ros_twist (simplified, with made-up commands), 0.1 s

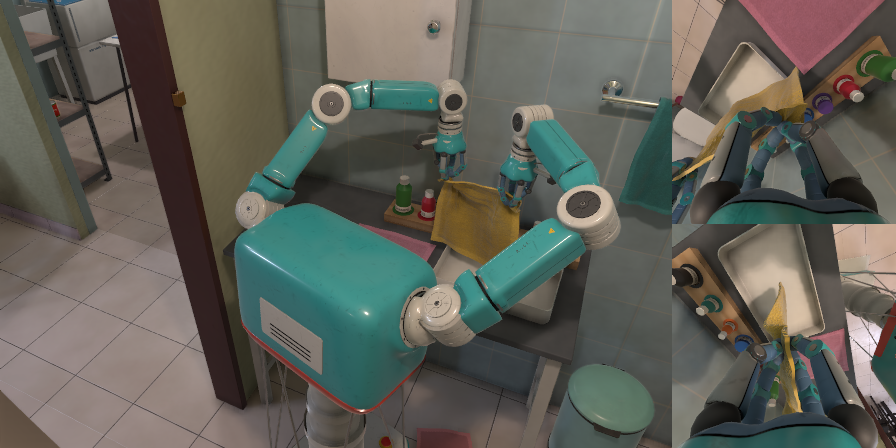R 463 -189 288, 0 5 -100, -60 80 4, 2, tips 0 -6 125, 9 0 124, 0 9 126, -6 0 124. L 467 -5 289, 1 -6 -100, -23 97 -6, 0, tips 0 -1 120, 13 0 121, 0 -8 117, -7 0 121. Base. Camera -607 -618 1020, 58 56 -59, 67 -74 -3

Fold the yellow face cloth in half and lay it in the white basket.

right_twist: {linear: {x: 0.010, y: 0.014, z: 0.000}, angular: {x: 0.00, y: -0.01, z: 0.05}}
right_gripper: {position: 0.000}
right_thumb: {thumb_x: 0.000, thumb_y: 0.000, thumb_z: 0.000}
right_index: {index_x: 0.000, index_y: 0.000, index_z: 0.000}
right_middle: {middle_x: 0.000, middle_y: 0.000, middle_z: 0.000}
right_ring: {ring_x: 0.000, ring_y: 0.000, ring_z: 0.000}
left_twist: {linear: {x: 0.004, y: 0.013, z: -0.004}, angular: {x: 0.00, y: -0.01, z: 0.04}}
left_gripper: {position: 0.000}
left_thumb: {thumb_x: 0.000, thumb_y: 0.000, thumb_z: 0.000}
left_index: {index_x: 0.000, index_y: 0.000, index_z: 0.000}
left_middle: {middle_x: 0.000, middle_y: 0.000, middle_z: 0.000}
left_ring: {ring_x: 0.000, ring_y: 0.000, ring_z: 0.000}
cmd_vel: {linear: {x: 0.009, y: -0.003}, angular: {z: 0.05}}
